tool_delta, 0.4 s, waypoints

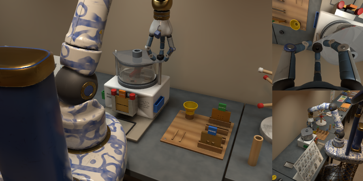R 90 393 991, 0 100 0, -73 0 68, 36, tips 0 -26 146, 23 13 147, -23 13 146. Base. Camera 654, -1 48 88, 100 2 0

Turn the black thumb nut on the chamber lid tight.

R500501500499501612501t500500500i500500500m500500500 B500500500
